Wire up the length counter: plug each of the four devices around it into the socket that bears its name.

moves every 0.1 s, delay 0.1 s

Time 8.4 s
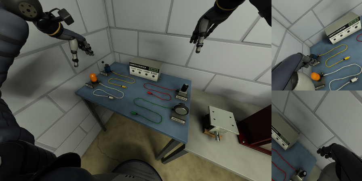C546 R565534353500600500525500597096t515488623i521606624m504606625r487607622l472604602e607529280 L438550353500600500475500403096t515512623i521394624m504394625r487393622l472396602e379550293 E515546

hold
Lm500502500
Li498500500m500519499r500511501l500502501
Li496500500m500544485r500542494l502524507
Li495500500m501554462r502563467l506554496
Lm502539457r503549448l507560468
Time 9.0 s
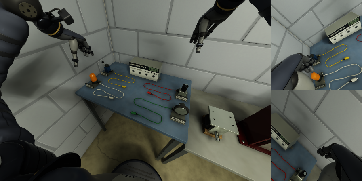C546 R565534353500600500525500597096t515488623i521606624m504606625r487607622l472604602e607529280 L438550353500600500475500403085t515512623i518395624m504430616r487425619l473412608e379550293 E515546

Li498500500m502516470r502521458l505537455
Lm501504488l501510466
Lm500501494
Lt500499500i500501500m500500496r500499495l500499494
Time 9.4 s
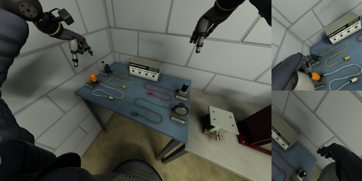C546 R565534353500600500525500597096t515488623i521606624m504606625r487607622l472604602e607529280 L438550353500600500475500403072t515512623i515395624m506456578r490460570l478462564e379550293 E515546

Lt500491501i500509501
L500501500t500486501i500512501
L500502500t500486499i500515495
Lt500488493i500514489
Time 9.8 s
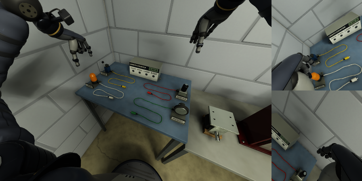C546 R565534353500600500525500597096t515488623i521606624m504606625r487607622l472604602e607529280 L438550353500600500475500403055t515501624i515406625m506456575r490459566l478461560e379550293 E515546

Lt500487485i500513483
Lt501490485i501511488
Lt501489489i501510494
Lt500494497i500499500
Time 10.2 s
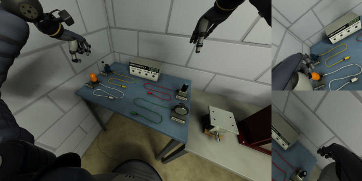C546 R565534353500600500525500597096t515488623i521606624m504606625r487607622l472604602e607529280 L438551353500600500475500403030t516485609i516424608m506456575r490459566l478461560e379550293 E515546

Lt500488497i501508497m500500498r500500498l500499498
Lt500497499i500504500m500500499r500501500l500499500
Lr500500501
R500497500 L500497500t501501500i500500501m500500501r500500501l501500501
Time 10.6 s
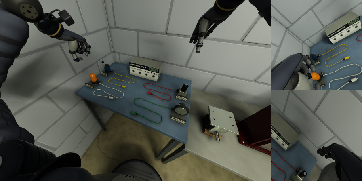C546 R565534353500600500525500597096t515488623i521606624m504606625r487607622l472604602e607529280 L438551353500600500475500403018t516476606i517431607m506456573r490460566l478461559e379550293 E515546

R500492500e500493500 L500492500t500499500i500501500e500493500
R500487499e501487500 L500487499t501489497i502513495m500500499r500500498l500500498e499486499
R500483499e501483500 L500483499t500499500i500501500m500501500r500500499l500501500e499482499
R501480499e500480500 L500480499i499497501m500500501r500500501e500480500
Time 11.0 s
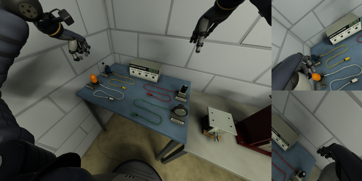C546 R565534353500600500525500597096t515488623i521606624m504606625r487607622l472604602e607530280 L438551353500600499475499403009t517471605i518437605m506456573r490460565l479461559e379551293 E515546

R500476500e499477500 L500476500m500500501r500500501l500500501e501478502
R500472500e498474500 L500472500e502476503
R500475500e499476500 L500474500i500499500e501477502
R500478500e500478500 L500478500e500478500
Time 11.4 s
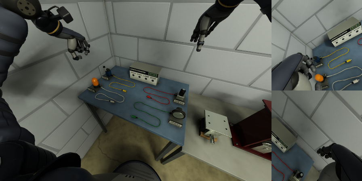C546 R565532353500600500525500597096t515488623i521606624m504606625r487607622l472604602e607529280 L438549353500600500475500403016t517475606i517431608m506457574r490460566l478461560e379551294 E515546

R500478500e500478500 L500479500e500478500
R500477500e500478500 L500478500e500478500
R500478499e500478500 L500477500e500478500
R500480499e501479500 L500479500e500479500
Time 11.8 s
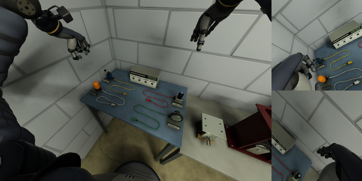C546 R565532353500600500525500597096t515488623i521606624m504606625r487607622l472604602e606529280 L438549353500600499475499403016t517475606i517431608m506457574r490460566l478461560e379551294 E515546

R500479500e501479500 L501479500e500478499
R500478500e500478500 L501478500e500477499
R500477500e500478500 L500477499e500478500
R500477500e500478500 L500478499e500479500
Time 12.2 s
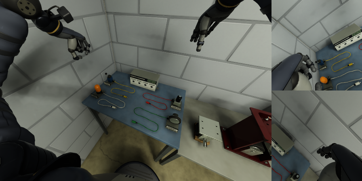C546 R565533353500600500525500597096t515488623i521606624m504606625r487607622l472604602e607529280 L438549353500600500475500403016t517475606i517431608m506457574r490460566l478461560e379550294 E515546

R500478500e500477500 L500478500e500478500
R500479500e500478499 L500478500e500478499
R500480499e500481500 L500480500e500480500
R500480499e500481500 L500481500e500481500
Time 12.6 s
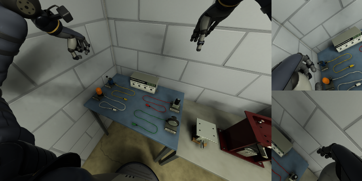C546 R565532353500600500525500597096t515488623i521606624m504606625r487607622l472604602e606528280 L438549353500600500475500403016t517475606i517431608m506457574r490460566l478461560e379550294 E515546

R500481500e501481500 L500481500e500480500
R500479500e500479500 L500479500e500479500
R500479500e500479500 L500479500e500479500
R500480500e500479500 L500480499e500479499
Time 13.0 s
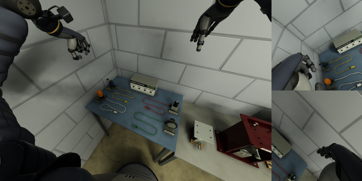C546 R565532353500600500525500597096t515488623i521606624m504606625r487607622l472604602e607529280 L438549353500600500475500403016t517475606i517431608m506457574r490460566l478461560e379551294 E515546

R500480500e501480500 L500480499e500479499
R500481499e501480500 L500481500e499479498
R501485499e502483499 L500485500e498480497
R501490500e502488500 L500489500e498486498
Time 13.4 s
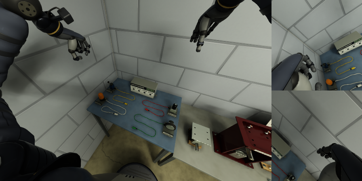C546 R565533353500600500525500597096t515488623i521606624m504606625r487607622l472604602e607529280 L438550353500600499475499403016t517475606i517431608m506457574r490460566l478461560e379551294 E515546

R500494500
hold
L500500500
hold
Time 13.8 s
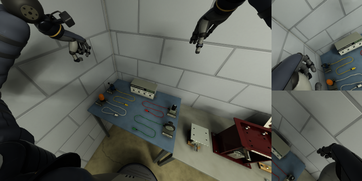C546 R565535353500600500525500597096t515488623i521606624m504606625r487607622l472604602e607529280 L438551353500600500475499403016t517475606i517431607m506457574r490460566l478461560e378550293 E515546

hold
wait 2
R500500500 L502501501500501500500
L505503503501502500500
L509505505501503501500
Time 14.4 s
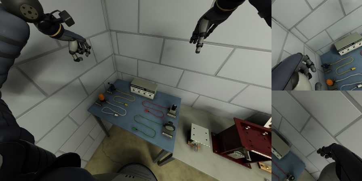C546 R565535353500600500525500597096t515488623i521606624m504606625r487607622l472604602e607529280 L439551353500600500474500403016t517475606i517431608m506457574r490460566l478461560e379550293 E515546

L513508507501504501500e507507511
Re499501501 L516511509501505500500e509512513
L518513510502506500500e511513513
L521516511502507500500e511516513
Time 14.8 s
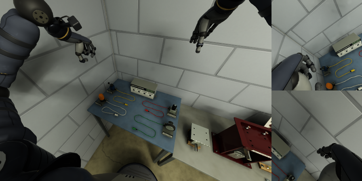C546 R565534353500600500525500597096t515488623i521606624m504606625r487607622l472604602e607529280 L444554356499600501469501405016t517475606i517431607m506457574r490460566l478461560e381553297 E515546

L524520511502508499500e512520513
L526522511502509498500e514525513
L527525510502509498500e517529513
L527529510502508497500e517533510
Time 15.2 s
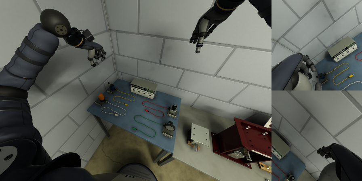C546 R565534353500600500525500597096t515488623i521606624m504606625r487607622l472604602e607529280 L454562361501600504458504409016t517475606i517431608m506457574r490460566l478461560e387561303 E515546

L527532509502507495500e517537506
L525534507502507494500e519541502
L523536505501506494500e518544497
L520539504501504493500e519546492
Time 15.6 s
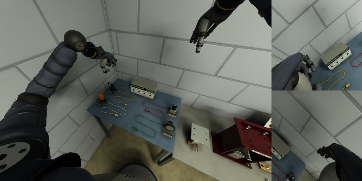C546 R565534353500600500525500597096t515488623i521606624m504606625r487607622l472604602e607529280 L465576365508600506448509415016t517475606i517431608m506457574r490460566l478461560e394577306 E515546

L516542503501502493500e519548486
L512544501500500493500e519548480
L507546499499498493500e519547474
L501548497499497494500e518545468
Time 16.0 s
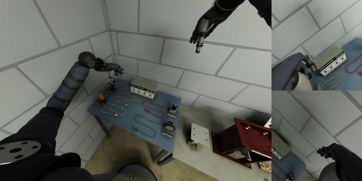C546 R565534353500600500525500597096t515488623i521606624m504606625r487607622l472604602e607529280 L473594366519598506446515417016t517475606i517431608m506457574r490460566l478461560e403597300 E515546

L496550494498495495500e517543463
L491551492498493496500e516539460
L486552489497492497500e515534456
L482552486497491498500e514529454
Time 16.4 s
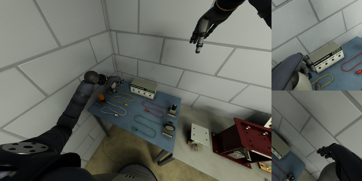C546 R565534353500600500525500597096t515488623i521606624m504606625r487607622l472604602e607529280 L472616364526596505454517413016t517475606i517431608m506457574r490460566l478461560e410616285 E515546

L479551482496491500500e513524453
L476549480496491501500e513520455
L475545478496491502500e512515456
L475542476495491503500e510511459
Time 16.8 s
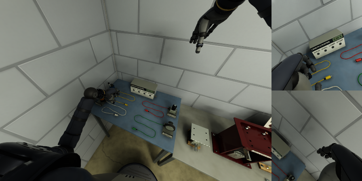C546 R565534353500600500525500597096t515488623i521606624m504606625r487607622l472604602e607529280 L463638357528596503466512407016t517475606i517431608m506457574r490460566l478461560e416627265 E515546

L475538476495492503500e509507463
L477534477496493503500e508505467
L480528479497494504500e507503472
L483522481497495504500e506502477
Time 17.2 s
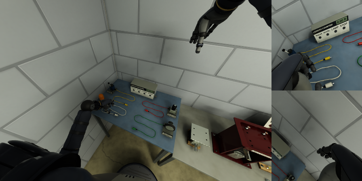C546 R565534353500600500525500597096t515488623i521606624m504606625r487607622l472604602e607529280 L452655347524597499478505403016t517475606i517431608m506457574r490460566l478461560e420630249 E515546

L487516485497496503500e504501483
L491511490e503500489
L495505495499499501500
hold
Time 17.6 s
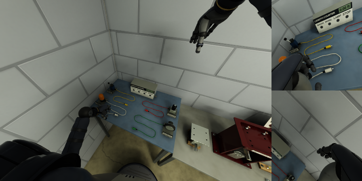C546 R565534353500600500525500597096t515488623i521606624m504606625r487607622l472604602e607529280 L446662340520598497483501401016t517475606i517431608m506457574r490460566l478461560e422630241 E515546

L500500500
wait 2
E495505
E478524
E457549
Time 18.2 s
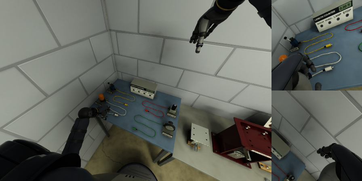C546 R565534353500600500525500597096t515488623i521606624m504606625r487607622l472604602e607529281 L445663339519598497484500401016t517475606i517431608m506457574r490460566l478461560e422630240 E514546

E443564
E448558
hold
hold
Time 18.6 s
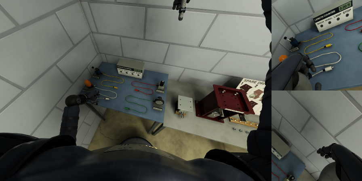C559 R539530367500600500505500600096t515488623i521606624m504606625r487607622l472604602e595525304 L424658330520598501504500400016t517475606i517431608m506457574r490460566l478461560e421626228 E503558

hold
hold
hold
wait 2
B500500503
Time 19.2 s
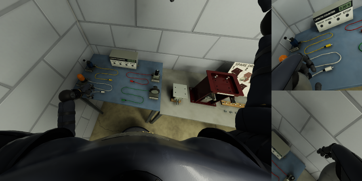C562 R532529370500600500500500600096t515488623i521606624m504606625r487607622l472604602e590523310 L419657326520598502509500400016t517475606i517431608m506457574r490460566l478461560e422625224 E500562

B500500513
B500500528
R498500500 L499500499 B500500544
B500500557
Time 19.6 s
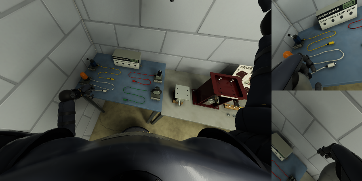C562 R532529370500600500500500600096t515488623i521606624m504606625r487607622l472604602e591523308 L419657326519598502509500400016t517475606i517431608m506457574r490460566l478461560e421625226 E500562

R496500500 B500500566
L498500499 B500500570
R499499500 L499500499 B500500571
B500500569
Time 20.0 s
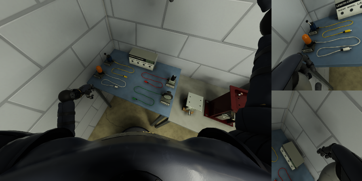C562 R531529370500600500500500600096t515488623i521606624m504606625r487607622l472604602e593523307 L419657326520598502509500400016t517475606i517431608m506457574r490460566l478461560e422625226 E500562

B500500563
R501500499 B500500553
B500500541
B500500526
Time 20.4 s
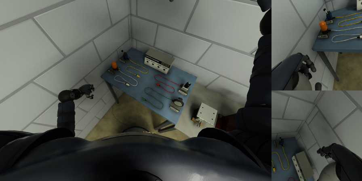C562 R531529370500600500500500600096t515488623i521606624m504606625r487607622l472604602e592523309 L419657326520598502509500400016t517475606i517431608m506457574r490460566l478461560e422625225 E500562

R503500500 L502499501 B501500511
R504500500 L503499501 B509500501
B523500499
B538500499
